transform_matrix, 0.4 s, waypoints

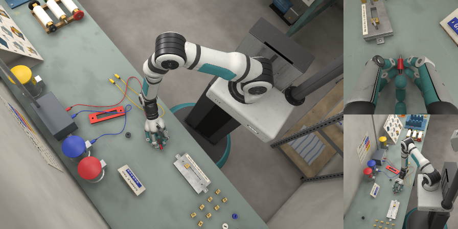R 379 -143 14, 35 66 -66, 27 -75 -60, 26, tips 0 -25 147, 23 -8 146, 12 12 146, 12 -17 93, -15 -7 145. Base. Camera 712 -63 1323, -35 -9 -93, -62 77 16
matrix: 0.896 0.273 0.350 0.379 -0.031 -0.749 0.662 -0.143 0.443 -0.604 -0.663 0.014; gripper: 0.026; thumb: 0.000 -0.025 0.147; index: 0.023 -0.008 0.146; middle: 0.012 0.012 0.146; ring: 0.012 -0.017 0.093; little: -0.015 -0.007 0.145
base: 0.000 0.000 0.000

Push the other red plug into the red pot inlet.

matrix: 0.897 0.272 0.349 0.378 -0.030 -0.749 0.661 -0.142 0.442 -0.604 -0.664 0.013; gripper: 0.031; middle: 0.005 0.024 0.148; little: -0.025 0.000 0.150
